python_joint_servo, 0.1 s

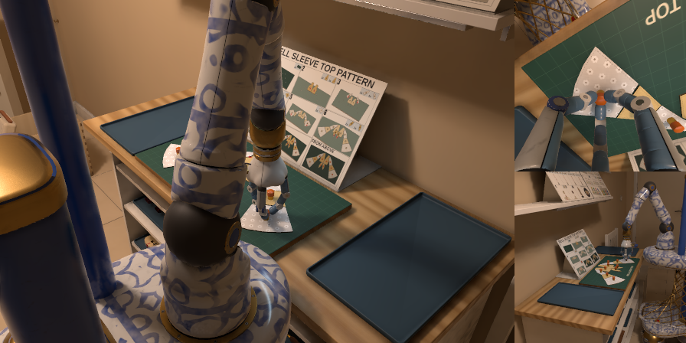R joints -23 21 10 132 -8 27 6, 344 177 47, 0 0 -100, 83 55 0, 12, tips 0 -14 146, 13 8 146, -12 7 146. Torso joints 508. Base. Camera -204 -431 693, 54 63 -55, 76 -65 0
arm.servo_j([-0.400, 0.368, 0.178, 2.304, -0.144, 0.477, 0.107])
arm.gripper.move(0.012)
arm.move_thumb(0.000, -0.014, 0.146)
arm.move_index(0.013, 0.008, 0.146)
arm.move_middle(-0.012, 0.007, 0.146)
torso.move(0.508)
base.move(0.000, 0.000, 0.000)

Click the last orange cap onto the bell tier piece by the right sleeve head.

arm.servo_j([-0.399, 0.364, 0.178, 2.304, -0.143, 0.479, 0.106])
arm.gripper.move(0.013)
arm.move_thumb(0.000, -0.015, 0.146)
arm.move_index(0.014, 0.007, 0.146)
arm.move_middle(-0.012, 0.008, 0.146)
